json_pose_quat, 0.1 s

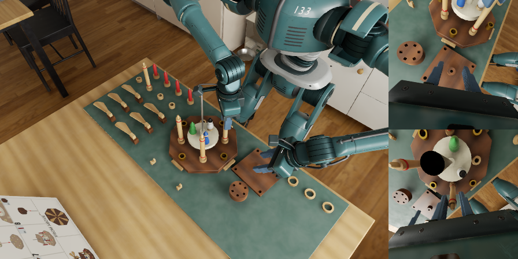R 425 58 131, 0 0 -100, -57 -82 0, 28. L 429 210 70, 16 -60 -78, -96 -29 2, 46. Base. Camera 864 421 833, -39 -46 -79, -72 69 -5
{"right": {"position": [0.425, 0.058, 0.131], "rotation": [0.001, 0.954, -0.298, 0.003], "gripper": 0.028}, "left": {"position": [0.429, 0.210, 0.070], "rotation": [0.203, 0.759, -0.562, 0.258], "gripper": 0.046}, "base": [0.000, 0.000, 0.000]}

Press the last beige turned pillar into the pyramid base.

{"right": {"position": [0.425, 0.058, 0.145]}}
